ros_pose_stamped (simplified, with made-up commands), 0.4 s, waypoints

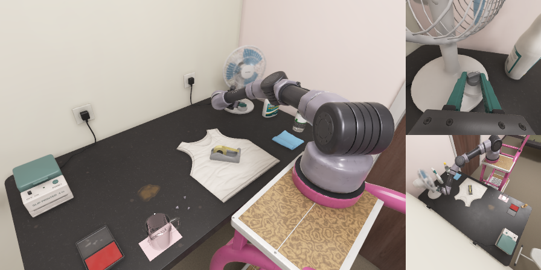R 894 -604 50, 1 -90 -44, -100 -1 0, 31. Camera 133 478 766, 58 -56 -59, -69 -72 1
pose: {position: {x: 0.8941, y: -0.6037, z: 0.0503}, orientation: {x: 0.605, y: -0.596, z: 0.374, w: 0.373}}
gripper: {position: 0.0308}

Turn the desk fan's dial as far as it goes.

pose: {position: {x: 0.8955, y: -0.6025, z: 0.0519}, orientation: {x: 0.603, y: -0.597, z: 0.376, w: 0.371}}
gripper: {position: 0.0648}
